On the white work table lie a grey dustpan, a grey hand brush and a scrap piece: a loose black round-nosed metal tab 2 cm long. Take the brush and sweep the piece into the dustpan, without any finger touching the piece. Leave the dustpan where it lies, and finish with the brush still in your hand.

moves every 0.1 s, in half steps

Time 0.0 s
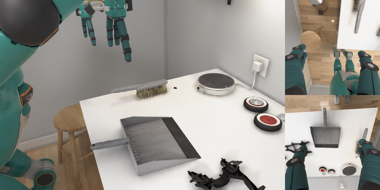C531 R483559414500600500465500594126t500425646i512574647m488574647e455521347 L440577504500600500535500406126t500575645i512426647m488426647e382532549

Rt500501500i500499500m500499500
R500514517501500496500t500509500i500491500m500491500
R503534542503500491500t500512500i500488500m500488500
R505550564504500490500t500511500i500489500m500489500
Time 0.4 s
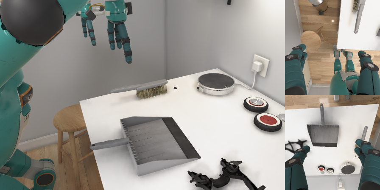C531 R484564420504600501465500594112t500435646i512564647m488564647e456521349 L440576504500600500535500406126t500575645i512426647m488426647e382532549

R507558576505500489500t500508499i500490499m500490499
R507560582505500489500t500507500i500489500m500489500e518504551
R507560582504500490500t500506500i500489500m500489500e516504558
R506560583504500490500t500506500i500488500m500488500e517508563
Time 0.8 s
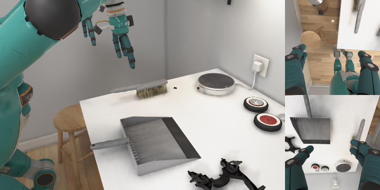C531 R485577438512599504465500594091t500443646i512551647m488551647e460522360 L440577504500600500535500406126t500575645i512426647m488426647e382532549

R506560583504500490500t500507500i500489500m500489500e517512566
R506560583505498489500t500508500i500489500m500489500e515516568
R507560582505498489500t500508500i500489500m500489500e512520568
R508562580504500490500t500509500i500495500m500495500e510522573
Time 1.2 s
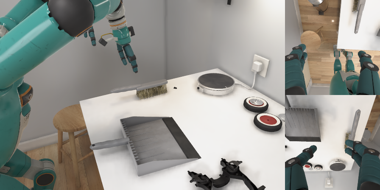C531 R487590456519598507465500594069t500452646i512538647m488538647e464526375 L440577504500600500535500406126t500575645i512426647m488426647e382532549

R510564582504500490500t500509500i500495500m500495500e507526576
R508564580506500491500t500509500e505532572
R508566578506500491500t500499500e501534574
R512568573504500490500t500505499i500493499m500493499
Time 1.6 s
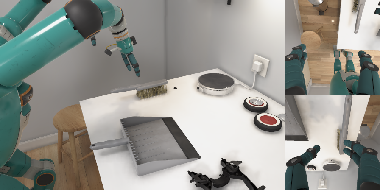C531 R489605474526596509465500594060t500459646i512535647m488535647e465532392 L440576504500600500535500406126t500575645i512426647m488426647e382532549

R512572571504500490500t500504500i500499500m500499500
R515570559504500490500t500507499i500496499m500496499
R518568542503498491500t500502500i500503500m500503500
R513548524503498494500
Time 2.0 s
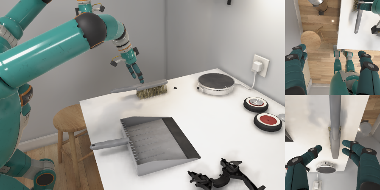C531 R492620485531594511464501593052t500464645i512533646m488533646e464543406 L440577504500600500535500406126t500575645i512426647m488426647e382532549

R506520508503500497500
hold
R501500499
Rt500501500i500499500m500499500
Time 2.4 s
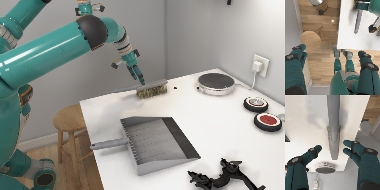C531 R493621486532594512465500594054t500464645i512535646m488535646e464545407 L440576504500600500535500406126t500575645i512426647m488426647e382532549

R504512504t500505500i500495500m500495500
R509530511
R511540511500498500500t500505500i500495500m500495500e497522517
R511538508t500505500i500495500m500495500
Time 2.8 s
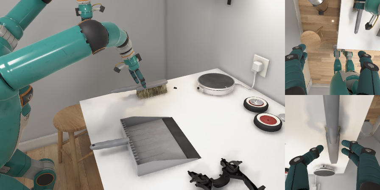C531 R495627487532594512464500593044t500469645i512530646m488530646e464548409 L440577504500600500535500406126t500575645i512426647m488426647e382532549

R510530504t500505500i500495500m500495500
R507520504t500505500i500495500m500495500
R504512501t500505500i500495500m500495500
Rt500505500i500495500m500495500
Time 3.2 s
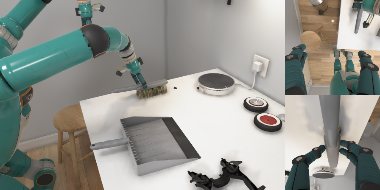C531 R496631488532594512464500593034t500474646i512525647m488525647e464552410 L440576504500600500535500406126t500575645i512426647m488426647e382532549

R501502499t500501500i500499500m500500501
Rt500510497i500493498m500493498
Rt500519492i500485495m500485495
Rt500525489i500480493m500480492
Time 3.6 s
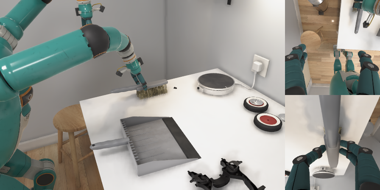C531 R496631488532594512464500593031t500476645i512524646m488524646e464552410 L440577504500600500535500406126t500575645i512426647m488426647e382532549

R500500500m500481493
R501490501501500499500t500524490i500480493m500480493
R504474504504500496500
R523468519516492501500
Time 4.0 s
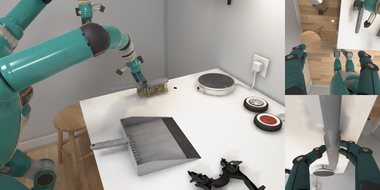C531 R497628489533593515463498593030t500477645i512524646m488524646e464551410 L440577504500600500535500406126t500575645i512426647m488426647e382532549

R549474542527484509500
R567488548530480515500
R566498547527480518500
R550502535521484515500
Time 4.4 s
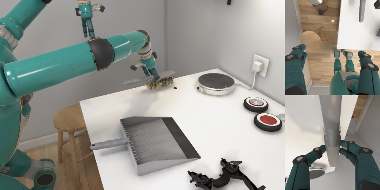C531 R510627499518591537453475584030t500477645i512524646m488524646e466561409 L440577504500600500535500406126t500575645i512426647m488426647e382532549

R524502518
hold
R499498501501500499500
hold
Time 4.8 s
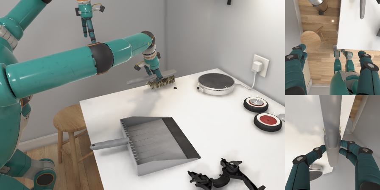C531 R511627500515590540451471583030t500477645i512524646m488524646e465565412 L440576504500600500535500406126t500575645i512426647m488426647e382532549

R503506494
R511520483497500500500
R517526474496498501500 L503506486499500499500
R518520470496498504500 L512520459497498492500
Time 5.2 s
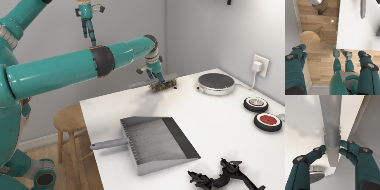C531 R513631496514591539451473583030t500477645i512524646m488524646e466567410 L441578502501600499535499406126t500575645i512426647m488426647e382532549

R522510466494500503500e504500493 L519532435496498487500
R522504463494504500500 L520538422494498486500
R521502459494512497500 L520538416493498487500
R523502450491522497500 L521538412493498487500e545500474
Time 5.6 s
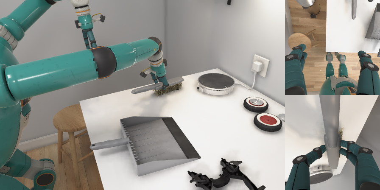C531 R518632488517593534456476587030t500477645i512524646m488524646e468566406 L445586484511599495536492407126t500575645i512426647m488426647e390533545

R526500439491532497500 L521538409493498487500e549498467
R524502429491538497500 L523540408493498487500e555498458
R520502422493540499500 L523542408494498489500
R513502421494540500500 L523540408496498487500
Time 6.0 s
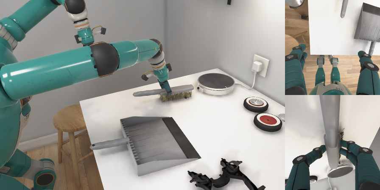C531 R524632472527594523482482597030t500477645i512524646m488524646e471561396 L450595464519598491537485408126t500575645i512426647m488426647e402533537

R509502419494542500500e508466449 L523542408494498489500
R503502419496540501500e506466456 L523540411494500489500
R497500419496540501500 L524540409494500489500
R492502425496538501500 L524542406494498489500
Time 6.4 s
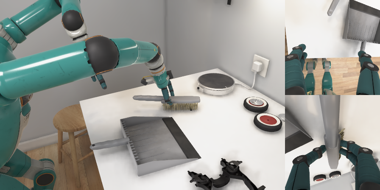C531 R524632454532594512511484598030t500477645i512524646m488524646e473553385 L455604444527596488536478409126t500575645i512426647m488426647e415535523

R491500446499530501500 L524544409496498490500e550516426
R495496476499516501500 L524544412496498490500e544516423
R501484499497504497500 L525544410494498489500e540520422
R507470510496494490500 L527548412494498489500
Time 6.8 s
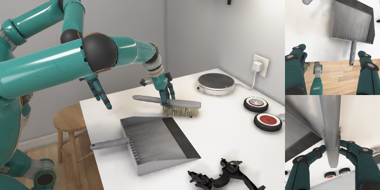C531 R524630450535593507520485597030t500477645i512524646m488524646e473550381 L461614424534593485536473411126t500575645i512426647m488426647e425539506

R517466511497480489500 L527550418496500487500
R531480505498460493500 L527552423496500487500
R542496497499446499500e505518477 L527554432494498489500
R544500495500444500500e508522483 L529554444494498489500
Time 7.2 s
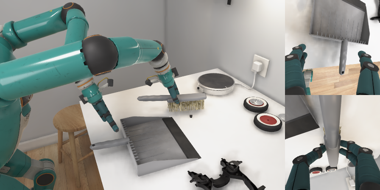C531 R531627450534592517489486598030t500477645i512524646m488524646e473551379 L466625407541589482534467412126t500575645i512426647m488426647e431548490

R535498498500456500500 L524544467
L511522486497500494500
R501498501499494499500
hold
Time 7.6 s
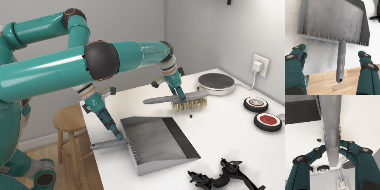C531 R534627450532592522474486596030t500477645i512524646m488524646e474554378 L469629404544588481533464413126t500575645i512426647m488426647e432552485

hold
hold
R504514487501500501500 L510512501513500504500
R508528474500498503500 L517524503523500508500
R511528463499498504500 L517528500523500508500
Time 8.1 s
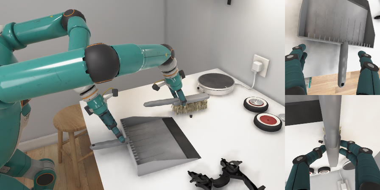C531 R535630448530593522474486595030t500477645i512524646m488524646e474556376 L471632405541590488534473410126t500575645i512426647m488426647e432553481

R511514463499500504500 L516526501521500507500
R511506460499506504500 L513520501518500504500
R509506459500512503500 L511516500513500504500
R508504463500524500500 L510508501507500501500
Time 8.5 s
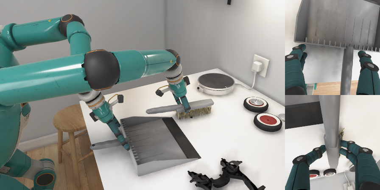C531 R537632439529594521478485596030t500477645i512524646m488524646e474557371 L473637405538593500535486407126t500575645i512426647m488426647e432556473

R504504467499536501500e497482494 L507504501504500501500
R501502476499540501500
R500502483499542501500
R500502486497544500500
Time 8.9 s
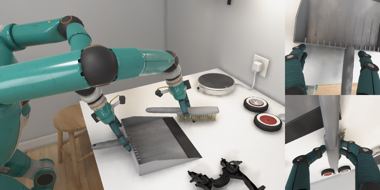C531 R538632434533594512506485599030t500477645i512524646m488524646e474554370 L474637405537593502535488407126t500575645i512426647m488426647e432557472

R497502489499542499500
R494502489500542500500
R494502489499542501500
R494502489499542501500
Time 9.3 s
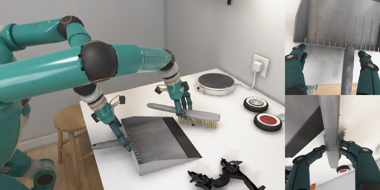C531 R537632431535594500537486592030t500477645i512524646m488524646e473553373 L474637405537593502535488407126t500575645i512426647m488426647e432557472

R494502489499542501500e499494521
R494504489499542501500e499496524
R491502489500542500500e499498521
R483504483500540500500e497494511
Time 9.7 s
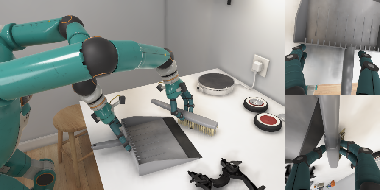C531 R535632428534594489564485575030t500477645i512524646m488524646e473552377 L474637405537593502535488407126t500575645i512426647m488426647e432556472

R473502476499538501500
R466500472499536501500
R461498471499534501500
R459496474501530501500
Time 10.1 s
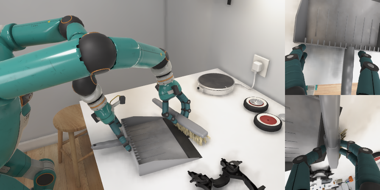C531 R528632422530593480582486555030t500477645i512524646m488524646e473548375 L474637405537593502535488407126t500575645i512426647m488426647e432557472

R456496477501530501500
R454496478499532501500e496482493
R452498481499532501500e496484493
R447502482500524503500e496486485
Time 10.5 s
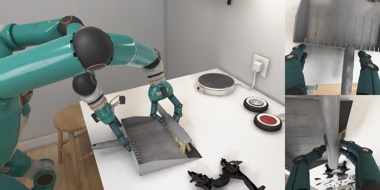C531 R518630418525593474592485535030t500477645i512524646m488524646e471544372 L474637405537593502535488407126t500575645i512426647m488426647e432557472

R450504485500516503500e496486485
R469500489
R487494496499502501500
R503478503494502500500
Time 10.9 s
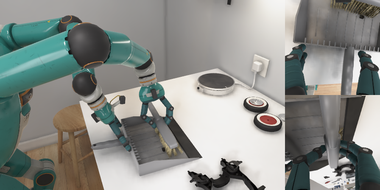C531 R511630415522593472595486528030t500477645i512524646m488523646e471542369 L474637405537593502535488407126t500575645i512426647m488426647e432556472

R517460508493502499500
R526438511
R526430508
R514450505t500523491m500479492
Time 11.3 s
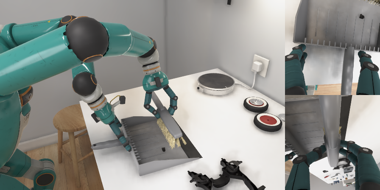C531 R515619417522592469595486528030t500477645i512524646m488524646e470539372 L474637405537593502535488407126t500575645i512426647m488426647e432556472

R504482501
hold
hold
hold
L486484500486498495500
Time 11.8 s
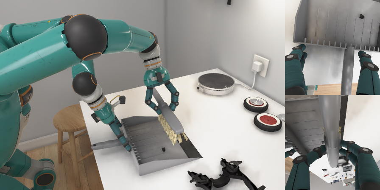C531 R516617417522592469595486528030t500477645i512524646m488523646e469538371 L474637405537593502535488407126t500575645i512426647m488426647e432556472

L475466500470498491500
L473458502467500491500
L476460507474502492500
L477466539484500496500e490472568
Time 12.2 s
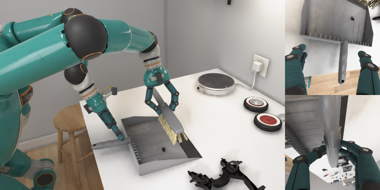C531 R516617417523592469595486528030t500477645i512524646m488523646e469538371 L469629406544588483534466412126t500575645i512426647m488426647e432551485

Re499494507 L473472574494500500500e480466584
L470470594
L472464590
R500498500 L482476555
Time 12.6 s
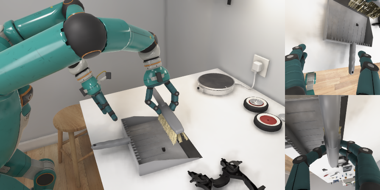C531 R516617417523592469595486528030t500477645i512524646m488523646e469537372 L463622423544588480533464413126t500575645i512426647m488426647e427544504

hold
hold
hold
hold
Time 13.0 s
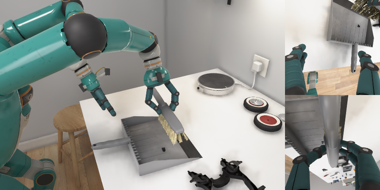C531 R516617417523592469595486528030t500477645i512524646m488523646e469537372 L463621426544588481534464413126t500575645i512426647m488426647e426544507

hold
L500500500
hold
hold
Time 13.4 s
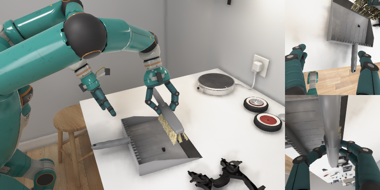C531 R516617417523592469595486528030t500477645i512524646m488523646e469537372 L463621426544588481534464413126t500575645i512426647m488426647e426544507

hold
hold
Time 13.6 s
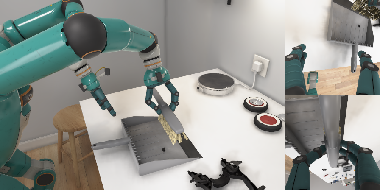C531 R516617417523592469595486528030t500477645i512524646m488523646e469537372 L463621426544588481534464413126t500575645i512426647m488426647e426544507

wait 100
Rm500478491
hold
hold
hold
hold
hold
hold
hold
hold
hold
hold
hold
hold
hold
hold
hold
hold
hold
hold
hold
hold
hold
hold
hold
hold
hold
hold
hold
hold
hold
hold
hold
hold
hold
hold
hold
hold
hold
hold
hold
hold
hold
hold
done
